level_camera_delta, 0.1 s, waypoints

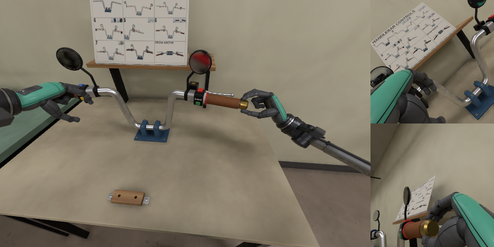R 209 266 404, -97 13 21, 4 -77 63, 27, tips 14 22 124, 23 63 125, 6 64 125, -10 43 56, -22 42 51. L -329 248 349, 18 88 44, -34 47 -81, 51, tips 15 -14 125, 24 -79 126, 6 -80 125, -10 -40 66, -21 -40 60. Base. Head 3 34. Camera 525, 0 66 75, 100 1 0

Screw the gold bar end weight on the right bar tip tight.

R500501497503500498487t500499500i500501500m499500500r500500500l501499501 L501499500500500500501t500500500i500500500m500499500r500500500l500500500 B500500500 E500501
